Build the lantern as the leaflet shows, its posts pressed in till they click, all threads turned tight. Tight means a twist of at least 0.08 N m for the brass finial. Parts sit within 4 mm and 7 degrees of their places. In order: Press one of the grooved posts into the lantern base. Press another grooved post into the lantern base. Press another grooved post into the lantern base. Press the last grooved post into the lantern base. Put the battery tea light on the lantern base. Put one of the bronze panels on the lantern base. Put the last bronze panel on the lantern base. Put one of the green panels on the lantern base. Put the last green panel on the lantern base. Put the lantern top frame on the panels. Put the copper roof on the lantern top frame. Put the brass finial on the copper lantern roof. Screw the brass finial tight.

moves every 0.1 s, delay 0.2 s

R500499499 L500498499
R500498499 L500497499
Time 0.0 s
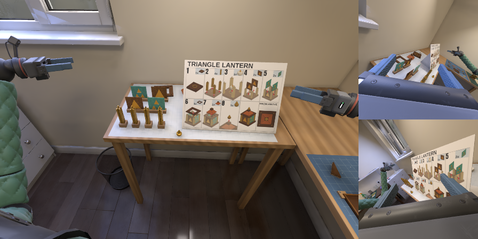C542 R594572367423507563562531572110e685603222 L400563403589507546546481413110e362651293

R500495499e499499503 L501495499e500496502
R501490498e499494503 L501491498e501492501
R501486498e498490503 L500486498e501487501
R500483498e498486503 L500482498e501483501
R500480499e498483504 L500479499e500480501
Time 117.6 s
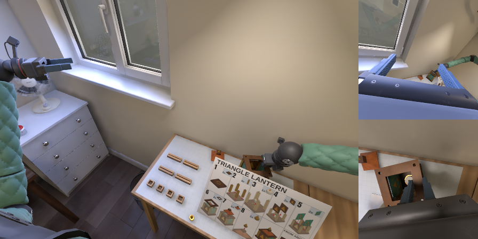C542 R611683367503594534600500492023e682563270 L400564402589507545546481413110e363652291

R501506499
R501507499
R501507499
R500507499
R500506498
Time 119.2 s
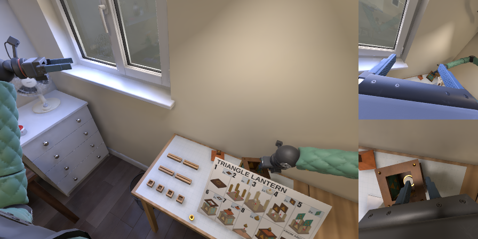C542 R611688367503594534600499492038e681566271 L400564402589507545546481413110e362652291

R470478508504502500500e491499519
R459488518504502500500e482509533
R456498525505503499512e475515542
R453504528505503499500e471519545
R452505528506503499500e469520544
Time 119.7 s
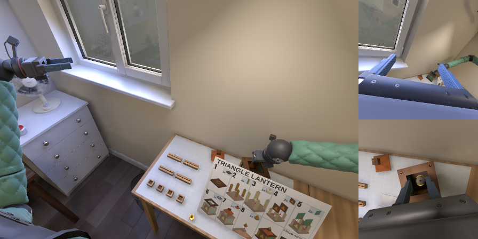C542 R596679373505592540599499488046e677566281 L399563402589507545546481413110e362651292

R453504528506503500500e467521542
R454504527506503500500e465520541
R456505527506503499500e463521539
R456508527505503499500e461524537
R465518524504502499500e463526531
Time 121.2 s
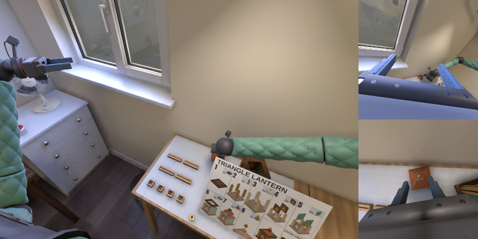C542 R560695398511585552598500480050e648588310 L400563401589507545546481413110e363651291

R504514508
R504514508e489508506
R503511506501499500500e490506506
R502507504
hold
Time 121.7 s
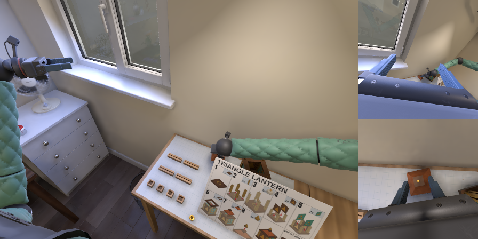C542 R561702402511585552598500480050e645591311 L400563401589507545546481413110e363652291

hold
R501498499500500500473
hold
hold
hold
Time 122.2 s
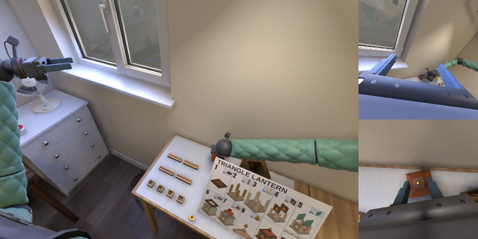C542 R561703403510585552598500481026e644592311 L400563401589507545546481413110e363652291

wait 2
R500488499
R500477498
R501462498e506478503
R501453494e509472502
R502444492e511469500
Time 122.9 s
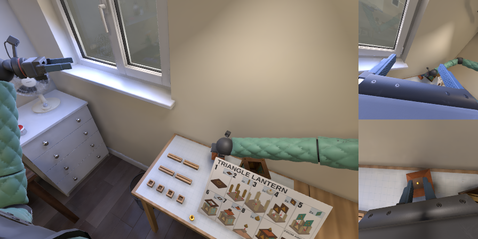C542 R561698403510585552598500481025e647587311 L400563401589507545546481413110e363652291

R502446485e513471496
R503456474500499500500e516476491
R506466463500498500500e521481484
R517480457500497500500e525489476
R529489458500497500500e529491469
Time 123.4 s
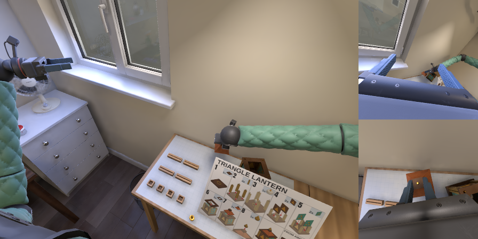C542 R562673395510584553598500482025e657572305 L400563401589507545546481413110e363652291

R540494462500497500500e533491462
R546495468500497500500e533488459
R549495475500496500500e530488458
R551495478499497500500e529488456
R548500481499497500500e524491460
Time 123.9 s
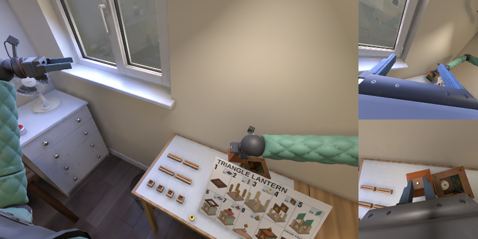C542 R579668376507584553599500487025e674566284 L400563401589507545546481413110e363651291

R543507483e518495467
R529514488500499500500e509503481
R513516495e502508495
R504512498500499500500e497507504
hold
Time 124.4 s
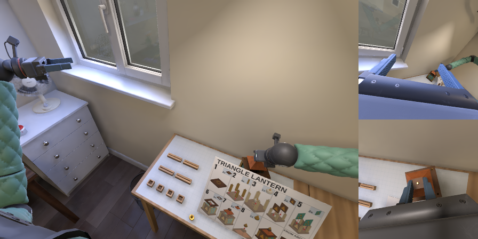C542 R599670369505585553600500491025e683564270 L400563402589507545546481413110e362651292

hold
hold
R500499497
R500500497501500499500
R500503497
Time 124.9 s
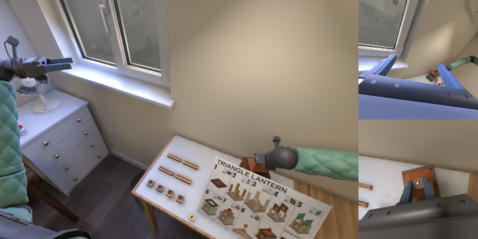C542 R600673369504585553600500492025e683566269 L400563402589507545546481413110e362651291

R500506499
R500507499
R500507499
hold
hold
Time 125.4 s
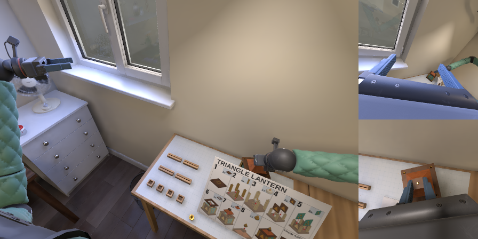C542 R600676368505584553600499492025e682568269 L400563402589507545546481413110e362651292

hold
hold
hold
R501500499
hold
hold
R501500499500500500517
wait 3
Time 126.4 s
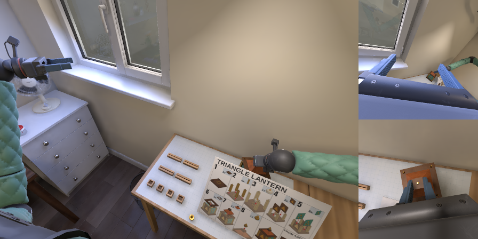C542 R600677369505584553600499492025e682569270 L400563402589507545546481413110e363651292

R500499498
hold
R500493498
R501483497e500490502
R501470496e503482498
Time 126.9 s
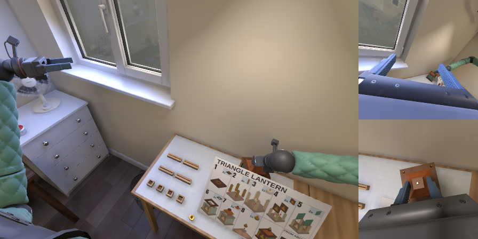C542 R599677368505584553600499492042e682568269 L400563402589507545546481413110e362651292

R500457494e506476493
R499448493e506471492
R499445491500499500500e506472489
R497444489499498500500e506472488
R497445487499497500500e504470488
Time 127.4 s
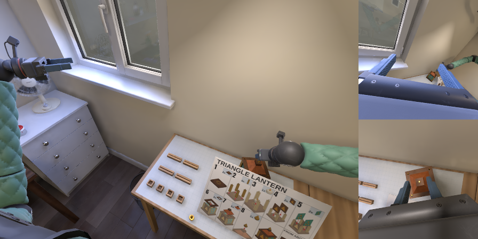C542 R599661366505584554600499492042e685559265 L400563402589507545546481413110e362651292

R495444485498496500500e505470486
R492447481498494499500e504472486
R488453474497491499500e503475485
R483462467496487499500e503478484
R480479461494484498500e502487488
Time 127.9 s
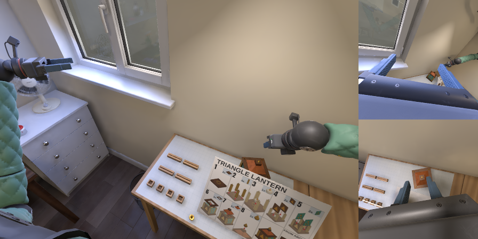C542 R596630359502586552600498500042e689541254 L400564402589507545546481413110e362652292

R479497460494482498500e501493494
R478513460494481498500
R477526461494482498500
R476533464493482498500e496510516
R474535466494481498500e494508522
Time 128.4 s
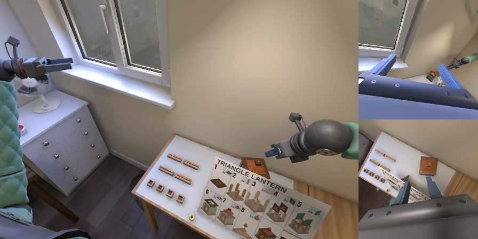C542 R586625341492590543596496527042e690538249 L400564402589507545546481413110e363652292

R473535471494482497500e491509531
R471536474495482497500e487512538
R470536478495482496506e484512545
R470536480495482496500e482516546
R469535483496481496500e480530543
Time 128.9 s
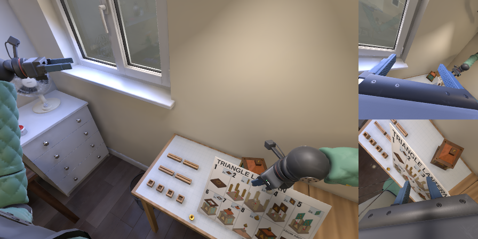C542 R570645324484595528580496560042e685544266 L400564402589507545546481413110e362652292

R468535486496482496500e477533544 Le500499502
R466535488496481495500e470527552
R465534491497482495500e464520556
R464535492497482495500e458519557
R464535494497482495500e454519555
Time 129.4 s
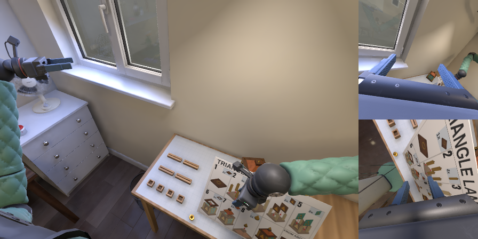C542 R553664317485598515555495583048e671558291 L400563402589507545546481413110e362651292

R464534496497482495500e451518552
R464533497497482495500
R462534499497481494500
R462535500497482494500e439521545
R462535502498482495500e441521539
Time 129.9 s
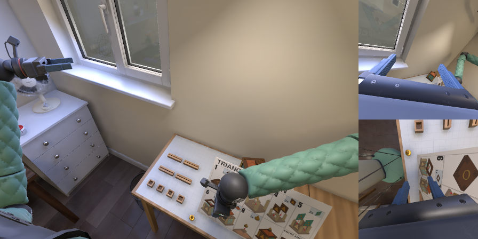C542 R534683315492599505525497597048e646569317 L400564402589507545546481413110e363652291

R465536502498484495500e453537523
R474532502499488496500e468538511
R485526499499493498500
R495515500500496500500
R499507499
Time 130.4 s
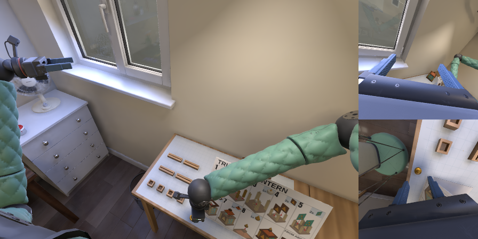C542 R518701316500600500497500600048e625584328 L401563401589507545546481413110e364651291

R500501499501500500500
hold
hold
R501506500
R501514500
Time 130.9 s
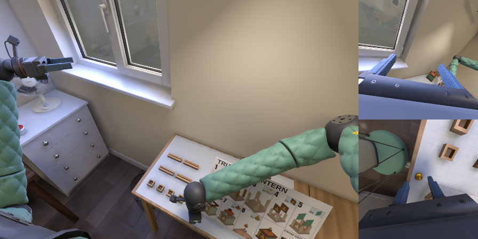C542 R516704316500600500495500600048e623585328 L401563401589507545546481413110e363651291

R501518499
R501517498e501520493
R501513499e505523489
R501510498e505521489
Re502512494
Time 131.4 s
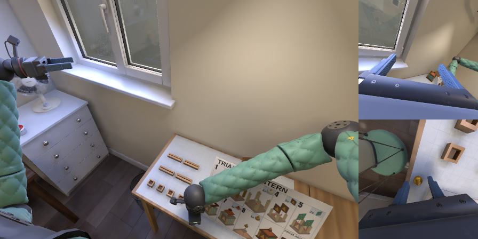C542 R516711317500600500495500600048e623591326 L401563401589507545546481413110e363651291

hold
R500499499
R500499499500500500460
R500499499500500500460
R500499499500500500460
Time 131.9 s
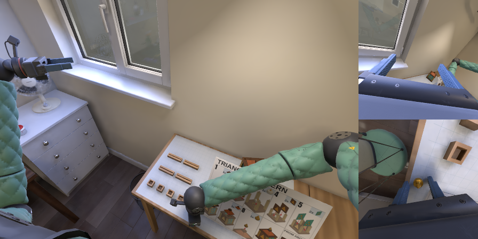C542 R516714317500600500495500600048e625597323 L400563402589507545546481413110e363651291

R501499499500500500460
hold
hold
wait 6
R500488499
R500476499e503486504
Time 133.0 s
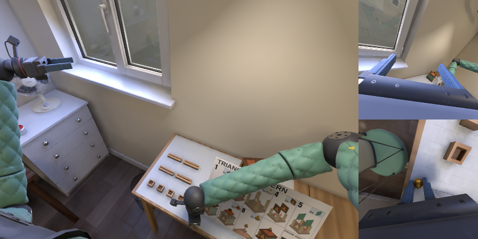C542 R516714317500600500495500600023e625597323 L401563402589507545546481413110e363651291

R501462499e506475506
R502453498e507468507
R504445499500499500500e510462506
R505444499500498500500e511460505
R507443499500497500500e512458503
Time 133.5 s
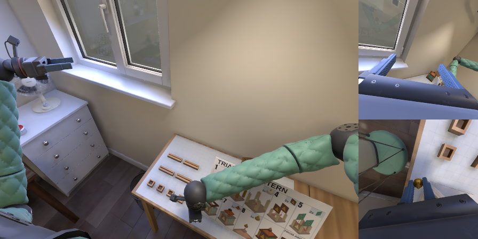C542 R517698316500600500495500600023e629584325 L401563401589507545546481413110e363651291

R509444499500497500500e513456501
R513445500499495500500
R518447499499493500500
R526450500500490500500
R534457501500487500500
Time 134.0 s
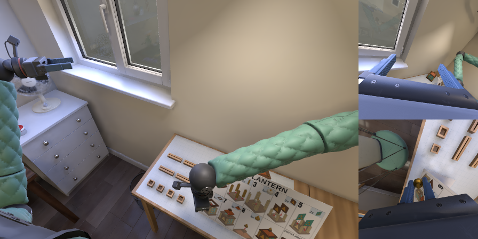C542 R521669317500600500488500599023e638562324 L401563401589507545546481413110e363651291

R541468504500484500500e534458473
R544479507500482499500e531464472
R544484511500481499500e530471470
R541485516500481500500e527474470
R541485521500481500500
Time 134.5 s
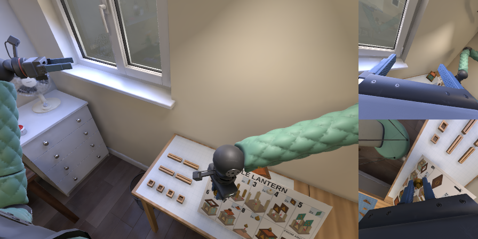C542 R540652320500600500462500593023e655542309 L400563402589507545546481413110e363652291

R539485522500481500500
R538485524500481499500
R538484526500481499500
R536484527500481500500e513484479
R536484528500480500500e511486481
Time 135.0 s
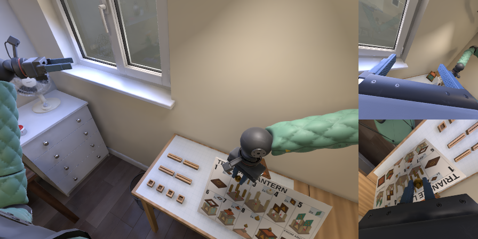C542 R560645332500600500433500574023e667531294 L400563402589507545546481413110e363651291

R536484530501480500500e508489484
R536485531501481500500
R536488531500481500500
R535492531500481499500
R534502530501481499500e501505500
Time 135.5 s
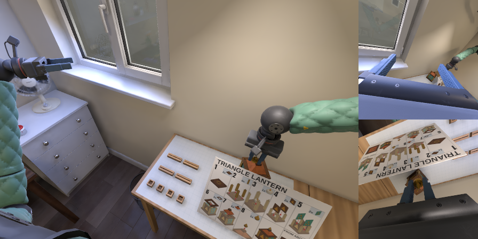C542 R577638346499600500413499550023e672525285 L400563402589507545546481413110e363651291

R533512529501482500500e499508504
R528523524500485500500
R522532519500488500500
R515539513501491499500e498535513
R511543509501494500500e500543510
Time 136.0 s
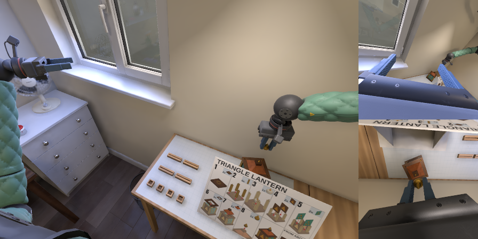C542 R595643363500600500402500518023e674530283 L400563402589507545546481413110e362651292

R508543504501496500500e499539509
R505541501e494530513
R502535500
R500524499
R500512499
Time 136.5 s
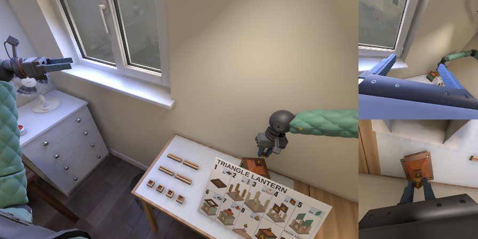C542 R599665367500600500400500509023e673547287 L400563401589507545546481413110e362651291

hold
hold
R501498498500499500500
hold
R501499499500500500500
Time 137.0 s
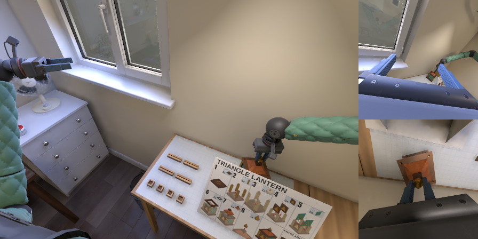C542 R599670367500600500400500509023e673549288 L400563401589507545546481413110e362651291

hold
hold
R501500498
R501502498
R501505498
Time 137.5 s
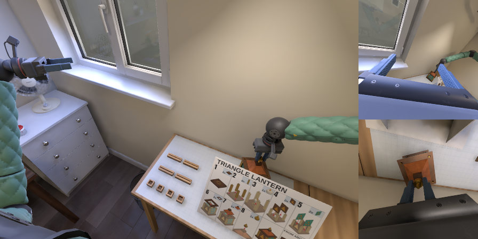C542 R599670367500600500400500509023e673549288 L400563402589507545546481413110e362651291

R500506499
R500506499500503500500
R500503499500521500500
R501500499500541500500e498507503
R501500498500551500500
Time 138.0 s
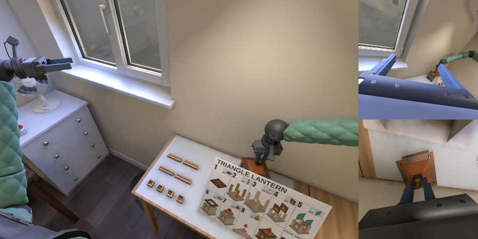C542 R600673367500600500402500520023e673551288 L400563402589507545546481413110e362651291

R501500498500553500500e498508503
R501500498500553500500
R501500498500554500500
R501500498501554500500e499510501
R501500498501553500500
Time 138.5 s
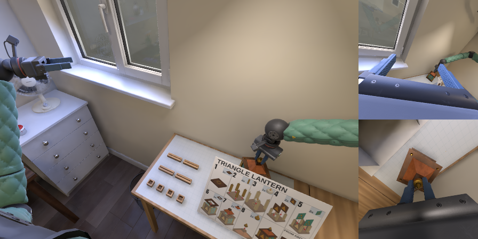C542 R600673367500600500450500587023e673552287 L400563402589507545546481413110e362651292

R501500498500553501500e499508501
R501500498500552501500
R501500498500553500500
R500500498500554500500e498508503
R501500498500553500500
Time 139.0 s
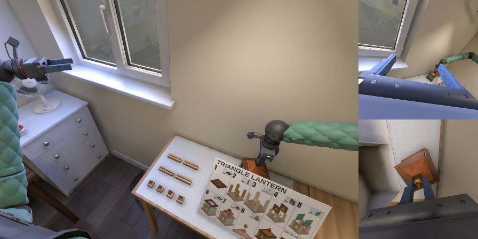C542 R600674367500600500551500586023e675558285 L400564402589507545546481413110e363652291

R500500498500553500500
R501500498500553500500
R501500498500553500500e498509502
R501500498500553500500
R501500498500553500500e498508502
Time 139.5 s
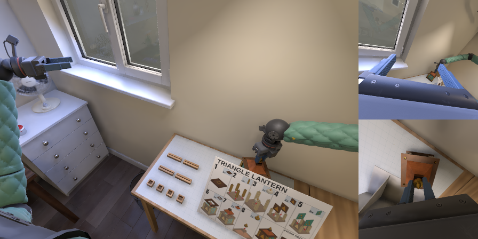C542 R600673367500600501600500509023e676561283 L400563402589507545546481413110e362651291

R501500498500554500500
R500500498500553500500
R500500498500553501500e499510500
R500500498500552501500
R500500498500553500500
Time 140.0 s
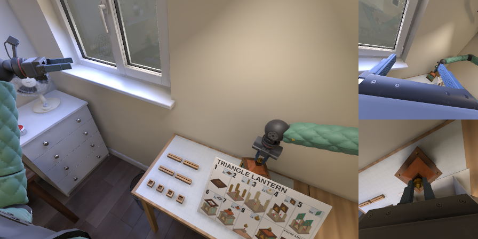C542 R600674367500600500565500424023e676565281 L400563402589507545546481413110e362651291

R500500498500553500500e499510500
R500500498500553501500
R500500498500549501500e498510501
R500500498500531500500
R500500499500513500500
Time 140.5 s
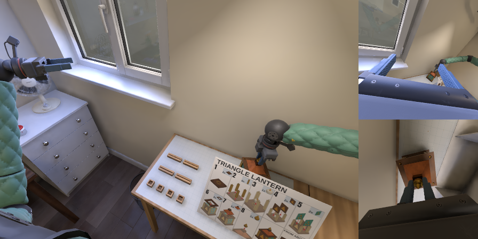C542 R600674367500600500477500403023e677569279 L400563402589507545546481413110e362651291

hold
hold
R501499498500499500512
R501499498500496500500
R500499499500478500500
R500498499500458500500e497494507
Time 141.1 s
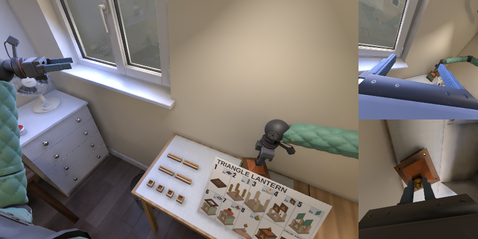C542 R600674367500600500466500406023e677570279 L400563402589507545546481413110e362651291

R500499498500447500500
R501499498500446500500e495492510
R501499498500444500500
R500497500501446500500
R500499499500446500500e496494508
